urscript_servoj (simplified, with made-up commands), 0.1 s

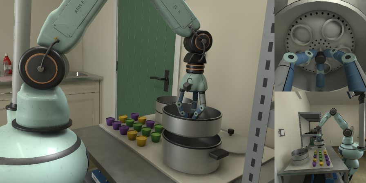R joints 21 22 110 3 43 -113, 425 -163 173, 0 1 -100, 0 100 1, 17, tips 0 -16 146, 15 8 146, -14 9 146. Torso joints 306. Base. Camera -121 -662 394, 53 83 -19, 85 -53 3
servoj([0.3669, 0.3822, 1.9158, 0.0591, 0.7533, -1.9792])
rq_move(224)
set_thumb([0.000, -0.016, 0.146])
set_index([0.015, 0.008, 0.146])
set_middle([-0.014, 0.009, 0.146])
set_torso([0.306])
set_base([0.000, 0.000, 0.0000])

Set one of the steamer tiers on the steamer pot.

servoj([0.3965, 0.3782, 1.9300, 0.0548, 0.7450, -2.0060])
rq_move(250)
set_thumb([0.000, 0.003, 0.135])
set_index([-0.010, -0.006, 0.129])
set_middle([0.010, -0.006, 0.129])
